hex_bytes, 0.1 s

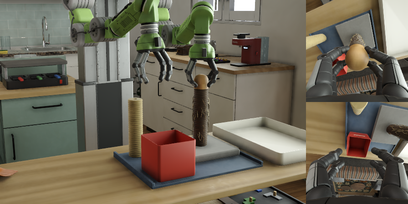R 1 232 1426, 8 99 -11, 82 -1 58, 70, tips 18 -43 147, 18 43 147, -18 43 147, -18 -43 147. L 179 276 1577, 0 100 0, 99 0 11, 33, tips 19 24 145, 18 -25 145, -18 -25 146, -18 24 146. Base. Camera 556, 0 22 98, 100 1 0

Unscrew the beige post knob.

80080080080080080071E80080080080080080080080080080080080080A8037FF8027E9563DA0800800800800800800800800800800800800800800800
